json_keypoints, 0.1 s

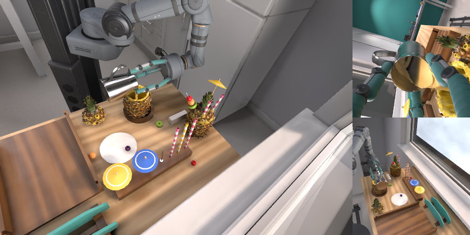R 295 -255 189, -70 -71 -6, -59 63 -50, 70. Base. Camera 463 -759 638, 2 64 -77, 98 15 15
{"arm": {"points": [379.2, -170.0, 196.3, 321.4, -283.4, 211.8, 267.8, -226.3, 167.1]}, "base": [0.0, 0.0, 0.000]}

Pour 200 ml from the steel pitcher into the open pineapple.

{"arm": {"points": [381.2, -168.7, 191.7, 318.2, -275.4, 207.6, 275.3, -232.4, 172.9]}, "base": [0.0, -0.1, 0.000]}
